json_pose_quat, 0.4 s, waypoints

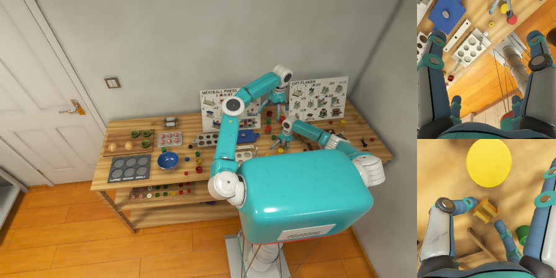R 531 -213 25, -1 -1 -100, 97 24 -1, 40, tips 0 -27 123, 94 0 111, 0 27 123, -95 0 110. L 468 -56 418, 0 0 -100, 0 -100 0, 126, tips 0 73 123, 73 0 123, 0 -73 123, -73 0 123. Base. Camera -356 347 1211, 65 -5 -76, -11 -99 -4
{"right": {"position": [0.531, -0.213, 0.025], "rotation": [0.001, -0.617, -0.787, 0.006], "gripper": 0.040, "thumb": [0.000, -0.027, 0.123], "index": [0.094, 0.000, 0.111], "middle": [0.000, 0.027, 0.123], "ring": [-0.095, 0.000, 0.110]}, "left": {"position": [0.468, -0.056, 0.418], "rotation": [0.000, -1.000, 0.000, 0.001], "gripper": 0.126, "thumb": [0.000, 0.073, 0.123], "index": [0.073, 0.000, 0.123], "middle": [0.000, -0.073, 0.123], "ring": [-0.073, 0.000, 0.123]}, "base": [0.000, 0.000, 0.000]}

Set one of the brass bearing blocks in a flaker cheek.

{"right": {"position": [0.530, -0.214, 0.021], "rotation": [0.000, -0.617, -0.787, 0.006], "index": [0.096, 0.000, 0.108], "ring": [-0.097, 0.000, 0.108]}}
